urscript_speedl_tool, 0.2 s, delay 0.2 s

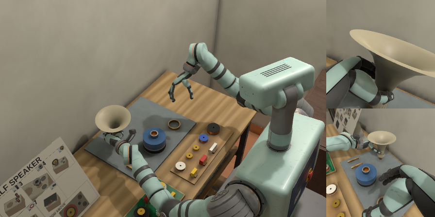R 73 1019 1108, 18 82 -54, -96 27 9, 66, tips 12 0 105, 18 78 106, 4 78 105. L -216 1147 1040, 7 37 92, 100 0 -8, 31, tips 12 -17 105, 17 -60 105, 3 -61 105. Base. Camera 1236, -1 70 72, 100 1 0

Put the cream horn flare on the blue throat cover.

speedl(in_tool([0.000, 0.000, 0.000, 0.00, 0.00, 0.00]), a=5) # right
rq_move(47) # right
set_thumb([0.000, 0.000, 0.000]) # right
set_index([0.000, 0.000, 0.000]) # right
set_middle([0.000, 0.000, 0.000]) # right
speedl(in_tool([0.057, 0.246, -0.040, -0.02, -0.15, 0.02]), a=5) # left
rq_move(204) # left
set_thumb([0.000, 0.000, 0.000]) # left
set_index([0.000, 0.000, 0.000]) # left
set_middle([0.000, 0.000, 0.000]) # left
set_base([0.000, 0.000, 0.00])
